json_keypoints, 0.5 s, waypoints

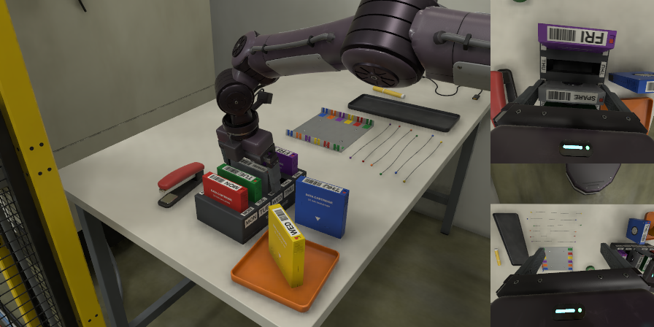R 455 -232 308, 0 0 -100, 0 100 0, 110. L 660 82 79, -2 -22 -98, -99 12 0, 110. Camera 239 697 550, 50 -70 -51, -82 -56 -4
{"right": {"points": [454.9, -231.6, 428.1, 454.5, -296.6, 308.1, 454.6, -166.6, 308.1]}, "left": {"points": [662.9, 108.3, 196.5, 595.5, 89.8, 79.3, 724.7, 74.9, 79.5]}}

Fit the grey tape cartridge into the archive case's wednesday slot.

{"right": {"points": [454.8, -231.5, 428.3, 454.6, -296.6, 308.4, 454.7, -166.6, 308.3]}, "left": {"points": [657.6, 109.2, 261.5, 590.5, 90.6, 144.2, 719.6, 75.7, 144.6]}}
